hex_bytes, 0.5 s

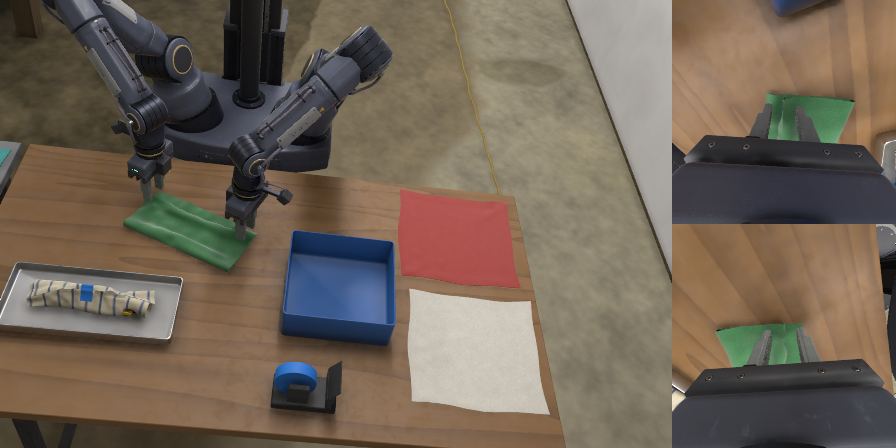R -281 1212 1198, 0 100 0, 42 0 91, 36. L -57 1211 1098, 0 100 0, -42 0 -91, 33. Base. Camera 1248, 9 73 68, 99 -12 0

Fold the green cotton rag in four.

7FD7F88D67F68017FEBED8028108DA7FF814800B8B800800800
